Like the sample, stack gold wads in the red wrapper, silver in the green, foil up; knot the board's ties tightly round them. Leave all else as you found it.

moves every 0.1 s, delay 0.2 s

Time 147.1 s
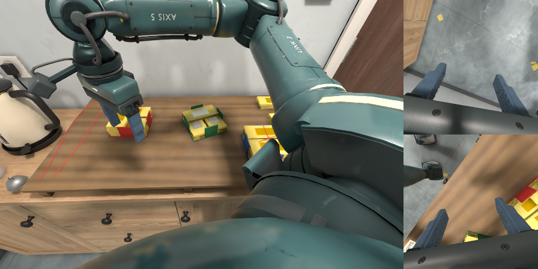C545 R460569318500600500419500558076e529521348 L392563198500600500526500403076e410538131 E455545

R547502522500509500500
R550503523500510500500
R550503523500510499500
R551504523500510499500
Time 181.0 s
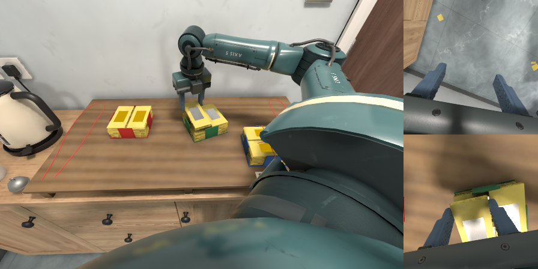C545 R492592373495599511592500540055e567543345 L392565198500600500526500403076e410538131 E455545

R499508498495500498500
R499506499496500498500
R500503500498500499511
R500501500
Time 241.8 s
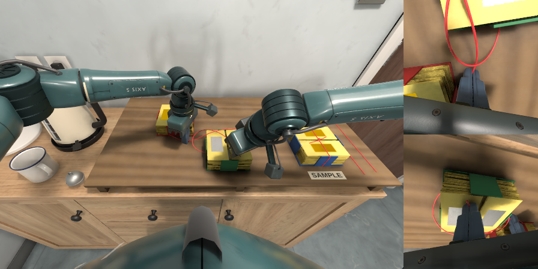C545 R525595325482591537410500456000e607529294 L488607347500600500463500407000e424539310 E500545

L501467487500492500500
L501458484500491501500e494474496
L501455483500491500500e494472495
L500456482500490500500
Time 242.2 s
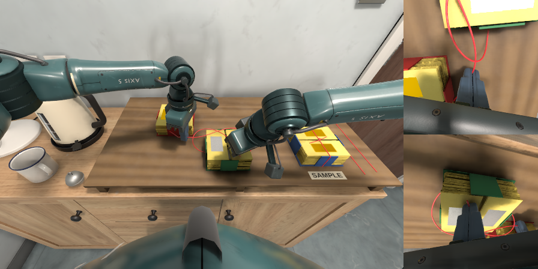C545 R525595325482591536410500456000e607529293 L488598342500600500471500404000e422535309 E500545

L495463481499489500500
L490474481499488500500
L483492483500487500500
R501500500499501500500 L480508487500488500500
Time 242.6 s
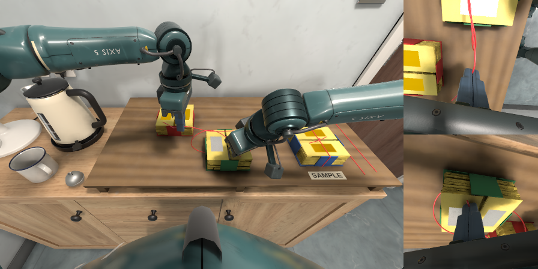C545 R525595325482591536410500456000e607529293 L487581334500600500486500401000e418525306 E500545

R510497499494508498500 L484520496499492500500
R521494499488515496500 L490526505
R529493500485516495500 L493527508
R534493500484514495500 L495523508
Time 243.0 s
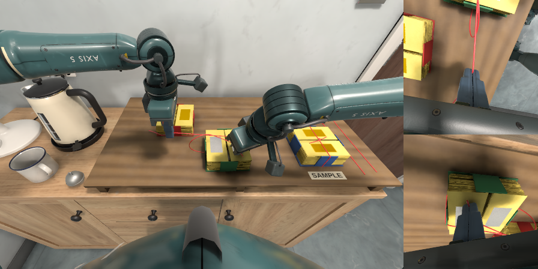C545 R528595325487594532407500464000e607528293 L480585331500600500501500400000e410525303 E500545

R537495501484512496500 L497514504
R539498504485509497500
R534501508490505498500
R528503512494502499500e506500493 L499500500
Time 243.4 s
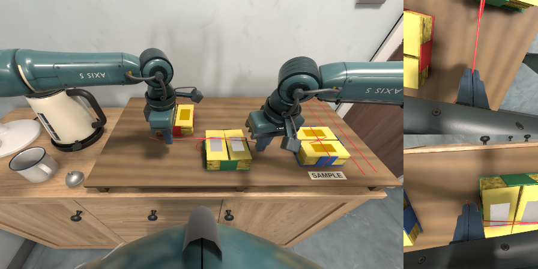C545 R541592325497599513402500482000e611527289 L478593333500600499501499400000e410530303 E500545

R522504512496500499500e505501495 L497502500
R518504510498500499500e503502497 L494503500
R514505506 L493504500
R511503504 L493504500
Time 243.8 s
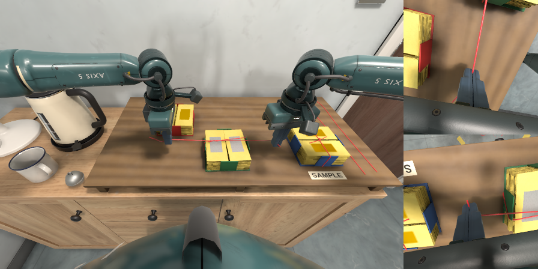C545 R554593330499600501401499486000e615527286 L477593333500600500501500400000e409530303 E500545

R510503503 L492505500
R510503503 L491505500
R508502502 L492503500
hold
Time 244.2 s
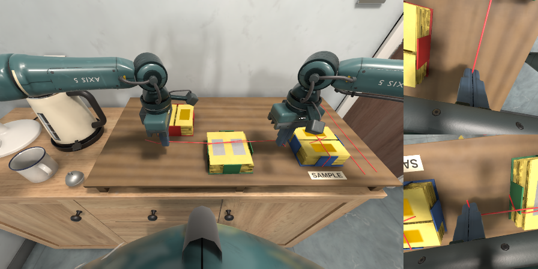C545 R558595332499600501401499486000e616528284 L475595333501600500500500400000e407531302 E500545

hold
hold
R505500511502501498500 L494500511502500502500
R505500523504501498500 L493499523505500502500
R505501532506501498500 L493499533506499502500
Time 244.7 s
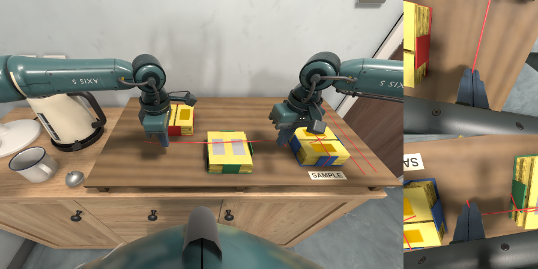C545 R559595332498600501401498485000e617529284 L475595333502600500500500400000e406532302 E500545

R505500538507502498500 L493499539507499502500e509496504
R504499541508502498500 L492499541508500502500
R504499541509501497500 L492498541509500502500
R505500541509501497500 L492498541509499502500
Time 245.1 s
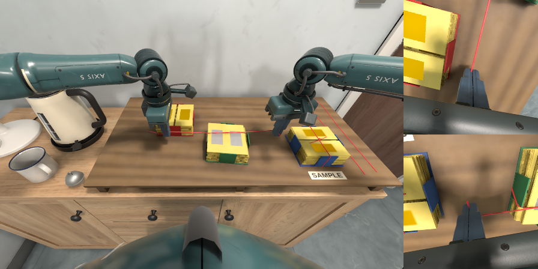C545 R559595342498600507401499485000e613529288 L474595343502600506500506400000e409531303 E500545

R506500542509501498500e486499512 L493497542508499502500
R505499542509501498500 L492497542508499502500
R505499541509502498500 L492498542509499502500
R505499541509502498500 L492498542509499502500
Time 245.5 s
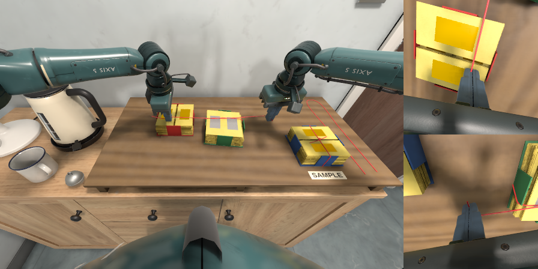C545 R558595362498598520401501485000e607530294 L474594363502598520500520402000e414532306 E500545

R506499542509501498500 L492498542509500502500
R506499542509501498500 L491497541509500502500
R506499540508502498500 L491497540508499502500
R506499535507502498500 L491497536507498502500
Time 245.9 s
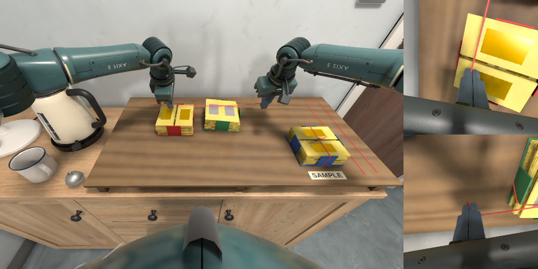C545 R557594379498595532401503485000e599532299 L473593380502595532499532405000e421534309 E500545

R506499527506502498500 L491498528506499502500
R507499516 L492498516504499501500
R507499506502502499500 L492499506
hold
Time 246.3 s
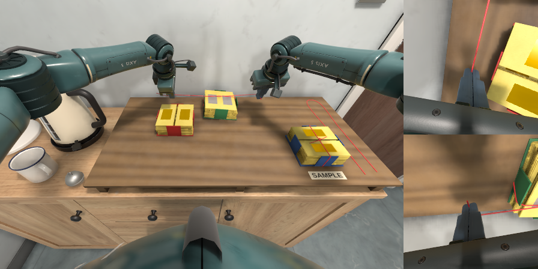C545 R557594394499591541401505486000e591535304 L473592395501591541499541409000e429536311 E500545

hold
hold
hold
hold
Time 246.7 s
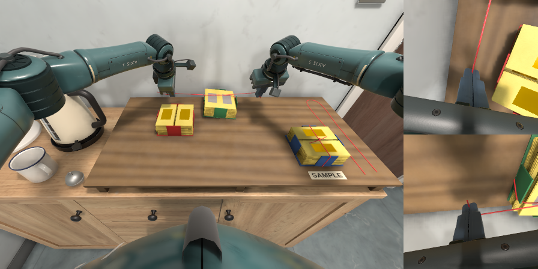C545 R557594395498591542401505486000e590535305 L473592396502591542499542409000e430537311 E500545

hold
hold
hold
R504500501 L496499501
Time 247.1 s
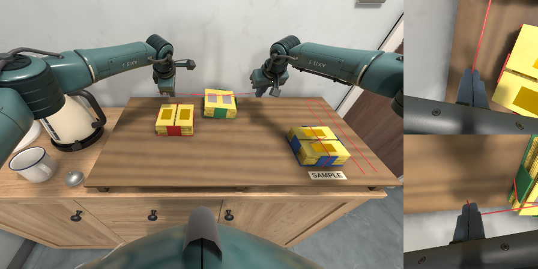C545 R557594395498591542401505486000e590535305 L473592396502591542499542409000e430537311 E500545

R500500501 L500499501
R496501500 L503500501
R494500500 L505500501
R495500500 L504500501
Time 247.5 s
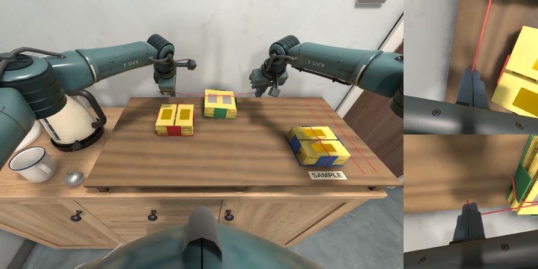C545 R557594395499591542401505486000e590535305 L473592396501591542499542409000e431536311 E500545

hold
hold
hold
hold
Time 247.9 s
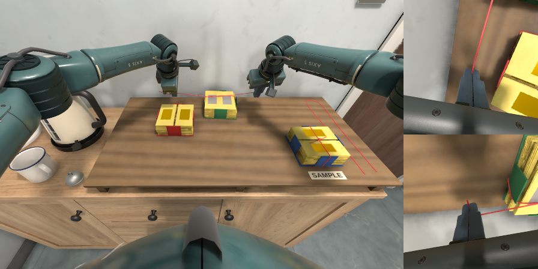C545 R555594395500591542401506487000e589535306 L475592397500591542500542409000e433537311 E500545

hold
hold
hold
hold
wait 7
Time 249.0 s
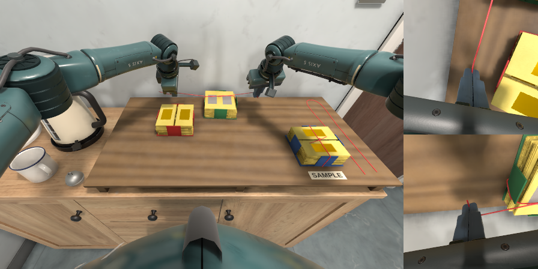C545 R555594395500591542401506487000e588535306 L475592397500591542500542409000e433537311 E500545

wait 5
R500500500500500500524 L500500500500500500524
hold
hold
hold
hold
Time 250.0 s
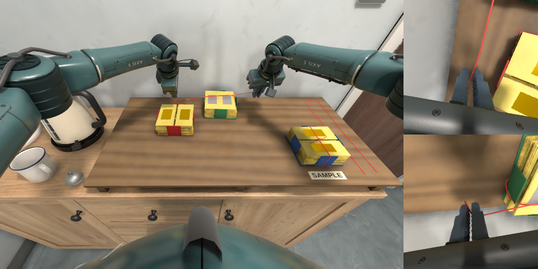C545 R555594395500591542401506487010e588535306 L475592397500591542500542409013e433537311 E500545

hold
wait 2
R500487500 L500488500
R501474498500501500520 L502477497500499500520
R507468485499504500500 L508473485498492500500
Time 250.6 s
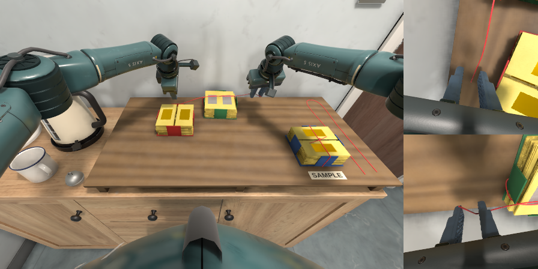C545 R555594395500591542401506487024e588535306 L475592397500591542500542409024e433537311 E500545

R513471470497509501500 L516475472495485499500
R519478460495512501500 L522480463494480499500
R521483454494514501500e531481476 L524485459493478498500
R522486451494515501500 L524490457493477498500
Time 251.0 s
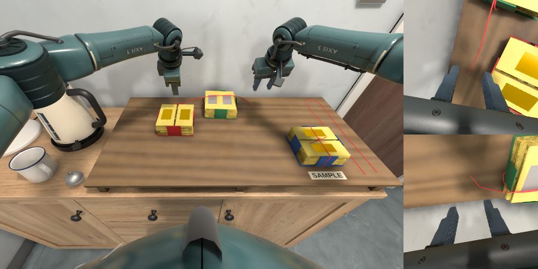C545 R557583391502591541401506492042e595528302 L478583392497592540507540409038e434530311 E500545

R522487450494515501500 L525491456493477497500
R522488450494515502500 L526493456493476496500e512489499
R522489450494515502500 L527495456493476495500
R522490450494515502500 L526497456493476495500
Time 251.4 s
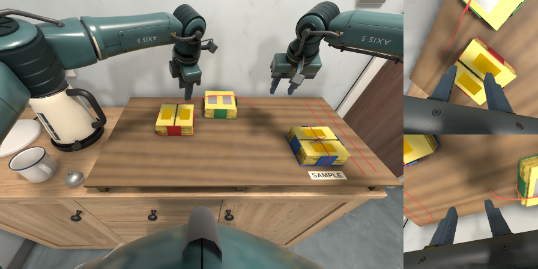C545 R565576371508594533401504512044e608522291 L488577374489595528538530413044e437524310 E500545

R522490450494516503500 L527499456493476495500
R522491449494516503500 L528501456494476494500
R521492449494516503500e522503466 L529503456496476493500
R521493449494516503500e521505464 L528505457496476493500
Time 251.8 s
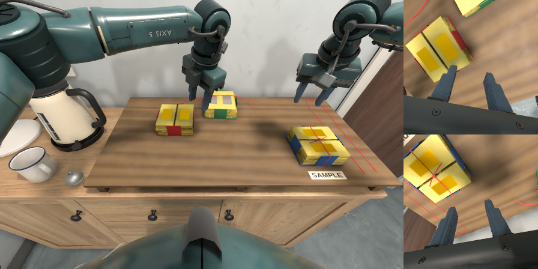C545 R576570347512597523407503537044e619521278 L500575352488599512572517432044e441522310 E500545

R521495450495515504500 L526506459496477493500
R522496449495515504500 L522506466497481494500
R521497449495516504500 L517504475498486496500
R520497449496516505500 L510502486498492498500
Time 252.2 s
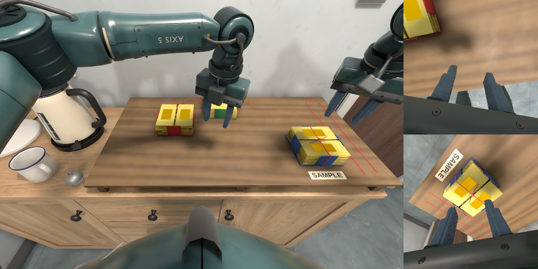C545 R585567325511599513418501557044e629524262 L513577334496600503592505461044e443522310 E500545

R521499449496516505500 L503501495499497499500
R521499450496516505500 L500500500
R519500453496515505500
R515500463496511504500
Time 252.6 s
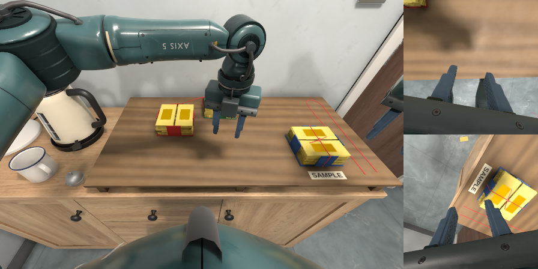C545 R594565303506600506434500575044e635535244 L517578326499600500596501474044e444523310 E500545

R511500474497508502500e499508474 Le500500500
R508499481498506501500e499499477
R505500488499504501500e499498484
hold
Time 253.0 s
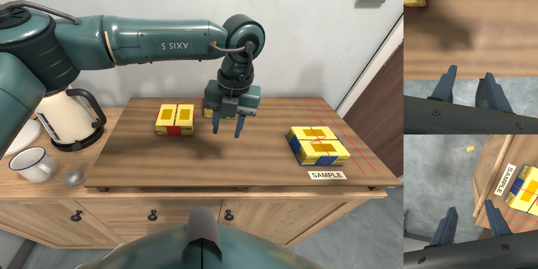C545 R600565288501600502446499584044e635544229 L517578326500600500596500474044e444523310 E500545

hold
hold
hold
B501497497
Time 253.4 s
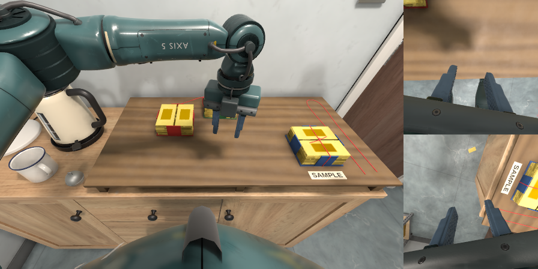C545 R602565284500600501451499587044e635543225 L517578327500600500596500474044e444523310 E500545

B502492490
B503486483
B504480476
B505474470
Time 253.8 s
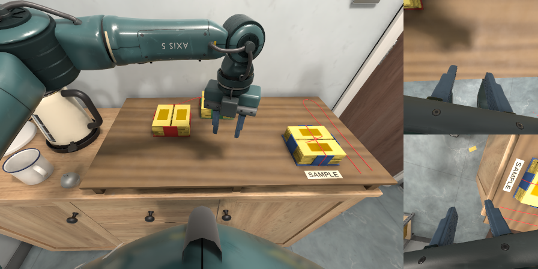C545 R602565284500600500450500587044e635543226 L517578327500600500596500474044e443523309 E500545

B506470465
B507468462
B507466460
B507465459
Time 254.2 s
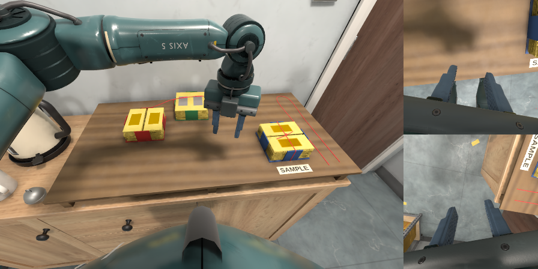C545 R602565284500600501450500587044e635543225 L517578327500600500596500474044e444523310 E500545

B507465459
B507467461
B506470464
B505474468
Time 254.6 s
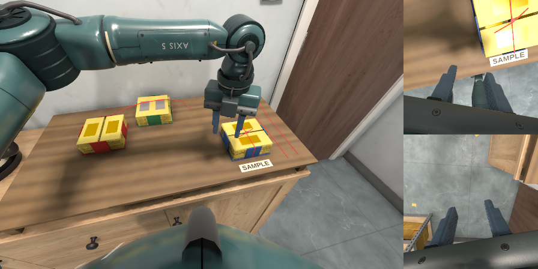C545 R602565284500600501450500587044e633543226 L517578326499600500596500474044e441523309 E500545

B504478474
B504484480
B503490487
B501496495
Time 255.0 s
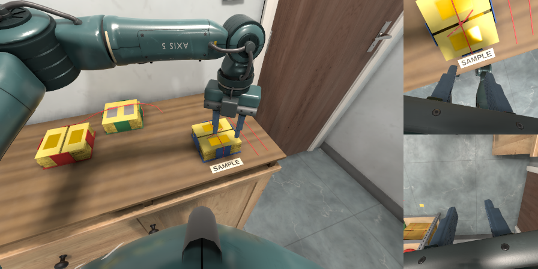C545 R602565284500600501450499587044e634543226 L517578327499600500596501474044e442523309 E500545

hold
hold
hold
hold
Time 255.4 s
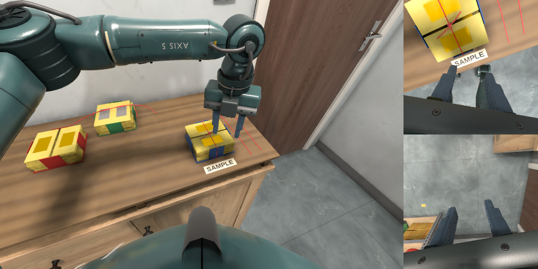C545 R602565284500600501450500587044e635543225 L517578327500600500596500474044e444523310 E500545

hold
hold
L510502505500492500500
L521506511500484500500
L531511516500476500500
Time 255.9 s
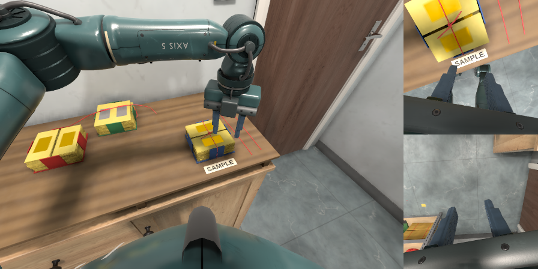C545 R602565284500600501450500587044e635543225 L517578327500600500597500475044e444523310 E500545

L536515519501471500500
L538520519501470500500
L534524518501472499500
L522526512501482499500
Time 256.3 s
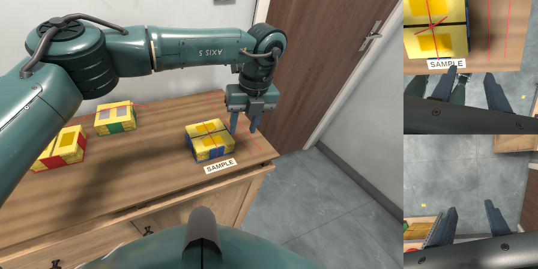C545 R602565284500600501450500587044e635543225 L531583334499600499599501512044e458525309 E500545

L510524506501492500500
L503514502
L501505500
hold
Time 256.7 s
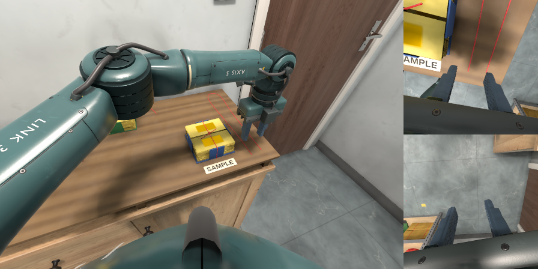C545 R602565284500600501450500587044e635543225 L539594338499600500594501535044e472533307 E500545

L500500500
L500502501500500499478
L500510501
L499519500
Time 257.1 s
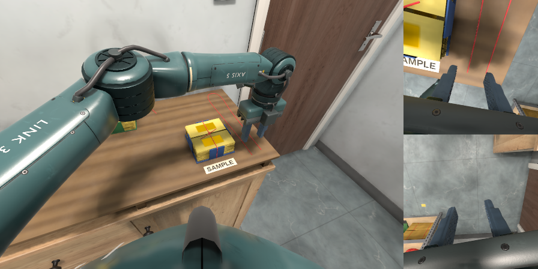C545 R602565284500600501450500587044e635543225 L540594338500600500594500534044e472533307 E500545

L499525499
L499526500
L499522500
L500516500
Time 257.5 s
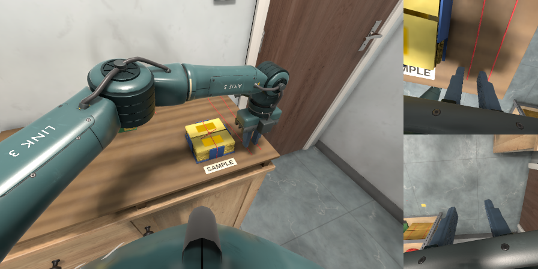C545 R602565284500600501450500587044e635543225 L539603338500600500594500535022e472537307 E500545

L500509500
L500505500500500500478
hold
hold
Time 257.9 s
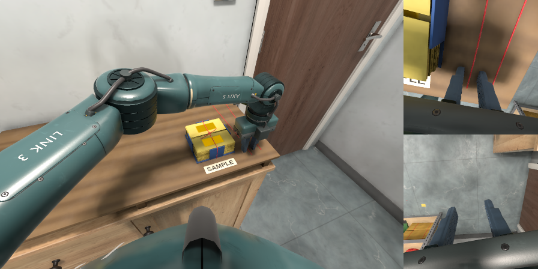C545 R602565284500600501450499587044e635543225 L539607338501600500594499535022e472541307 E500545

hold
hold
hold
L500503500
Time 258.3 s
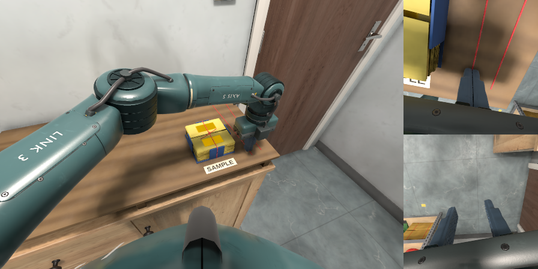C545 R602565284500600501450500587044e635543225 L539607339501600500594499535000e472541307 E500545

L500492500
L500477500
L500459500
L496451500500501500500
L480459500500508500500
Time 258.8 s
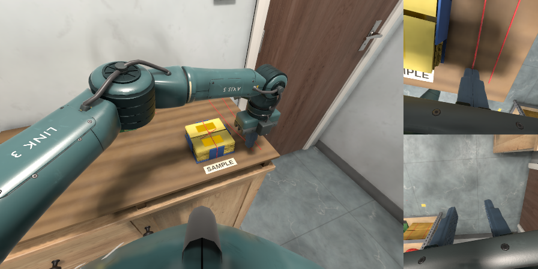C545 R602565284500600500450500587044e635543225 L539601338500600500594500535000e471538307 E500545

L464471500500516500500
L452482500500521500500
L448490499499523501500
L446493499499524501500
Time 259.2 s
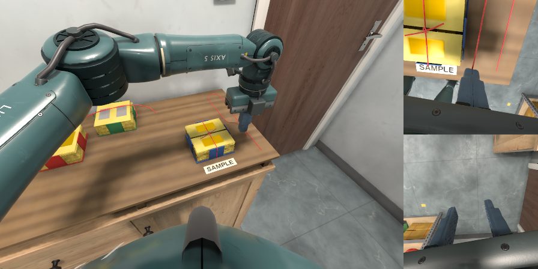C545 R602565284500600501450500587044e635543225 L529585338501600501598499519000e461528309 E500545

L447494500499524500500
L446494500499523500500
L448494500500523501500
L455495500500520501500
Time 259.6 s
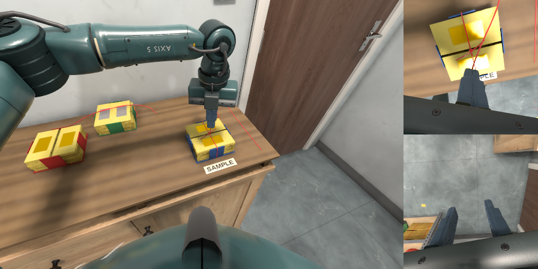C545 R602565284500600501450500587044e635543225 L508582338501600500599499487000e438525310 E500545

L467496500499515500500
L482498500499508500500
hold
hold
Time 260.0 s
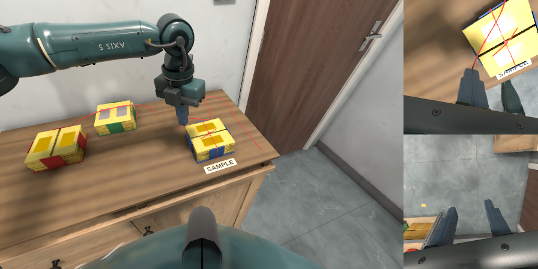C545 R602565284500600501450500587044e635543225 L488579338501600500591499458000e420525307 E500545

L500500500
hold
L500500500
R499500501500501500500
R492501509500507500500
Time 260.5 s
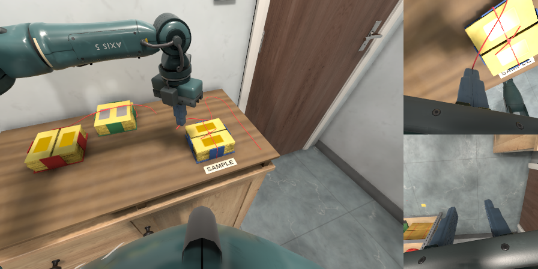C545 R602565284500600501450500587044e635543225 L487579338501600500590499457000e419525307 E500545

R483502518500515500500
R475504528500523500500
R470505534500529500500
R467506536500532501500
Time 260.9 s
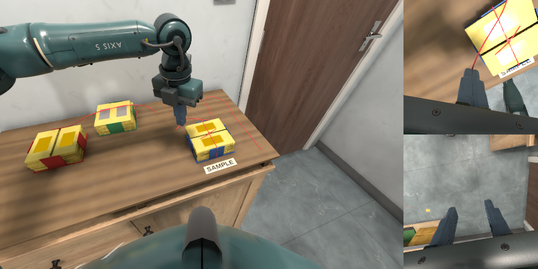C545 R597566289500600500465500594044e636541230 L487579338501600500590500457000e419525307 E500545

R466507536500532501500
R466509536500532501500
R467511537500531500500e486489545
R468513536500531500500
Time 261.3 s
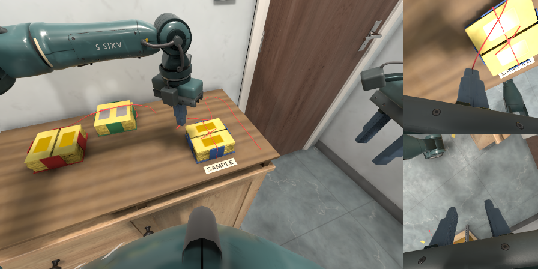C545 R583569305500600500511500599044e634535251 L487579338500600500590500457000e419525307 E500545

R468515535501531500500
R468518535501530501500
R469518535501529501500
R469520534500529500500
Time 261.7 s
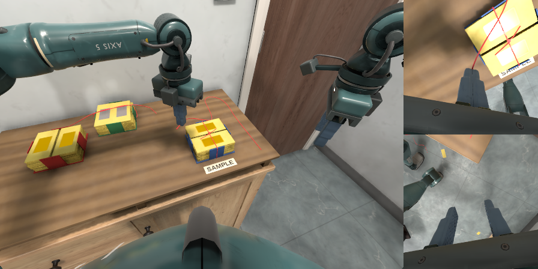C545 R569575321501600499554500584044e626532271 L487579338500600500590500457000e419525307 E500545

R470521534500529500500
R471523534501529501500
R473524530501528501500
R482525520501518500500
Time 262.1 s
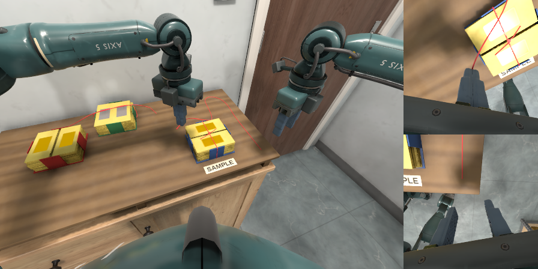C545 R555584335500600499585500553044e615533287 L487579338500600500590500457000e419525307 E500545

R493524509501507500500
R499516503
hold
hold
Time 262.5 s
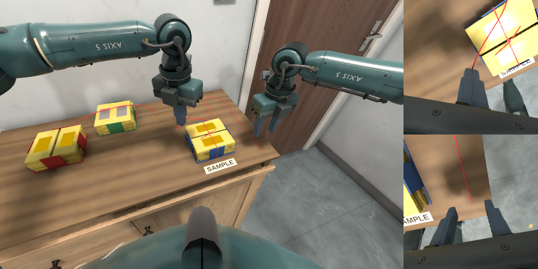C545 R548594342500600500594500534044e607537295 L487579338501600500590500457000e419525307 E500545

hold
hold
R499510502500500500478e499500501
R498521503
R497526504
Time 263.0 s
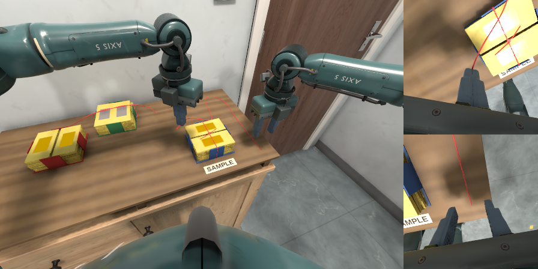C545 R548595343500600500594500534044e607538295 L487579338501600500590500457000e419525307 E500545

R497525503
R498521502
R500516501
R500509500
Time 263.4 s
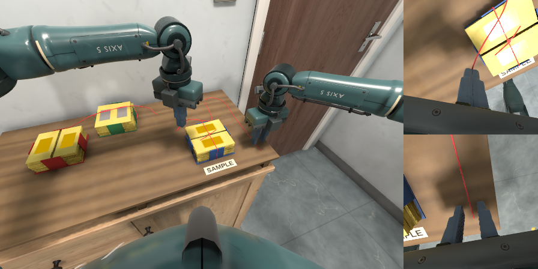C545 R547607344500600500594500534022e605542296 L487580338501600500590500457000e419526307 E500545

R500503500500500500478
R500503500
hold
hold
